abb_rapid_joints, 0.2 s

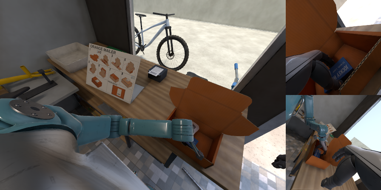R joints 13 59 4 126 98 -69 -32, 396 -241 202, 12 27 -96, 40 87 30, 73, tips 15 3 124, 21 91 125, 4 91 126. L joints 37 14 -59 109 4 -88 51, 445 13 20, 0 0 -100, -98 19 0, 50, tips 15 -14 124, 21 -79 125, 4 -79 125. Torso joints 297. Base. Head 38 46. Camera 136 49 553, 55 43 -72, 61 -79 0
T_ROB_R: MoveAbsJ [13.5,59.2,4.1,125.8,98.1,-69.0,-32.2], vmax, fine, tool0;
T_ROB_R: g_MoveTo 73.5;
T_ROB_R: Set_thumb [15.1,2.5,124.4];
T_ROB_R: Set_index [21.3,91.3,124.9];
T_ROB_R: Set_middle [4.2,90.8,125.8];
T_ROB_L: MoveAbsJ [36.6,13.8,-58.9,109.2,3.7,-87.9,51.3], vmax, fine, tool0;
T_ROB_L: g_MoveTo 50.4;
T_ROB_L: Set_thumb [15.3,-13.5,124.4];
T_ROB_L: Set_index [21.3,-78.8,125.3];
T_ROB_L: Set_middle [4.3,-79.1,124.9];
Set_torso [297.3];
Set_base [0.0,0.0,0.0];
Set_head [37.9,46.1];

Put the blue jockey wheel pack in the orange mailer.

T_ROB_R: g_MoveTo 73.3;
T_ROB_R: Set_thumb [15.2,2.5,124.4];
T_ROB_R: Set_index [20.9,90.6,125.1];
T_ROB_R: Set_middle [4.2,90.9,125.8];
T_ROB_L: MoveAbsJ [36.4,14.0,-58.8,109.2,3.7,-87.7,51.3], vmax, fine, tool0;
T_ROB_L: g_MoveTo 54.7;
T_ROB_L: Set_thumb [15.3,-10.5,124.5];
T_ROB_L: Set_index [21.3,-81.3,125.3];
T_ROB_L: Set_middle [4.5,-81.5,125.1];
Set_base [0.0,0.1,0.0];
Set_head [37.7,46.1];
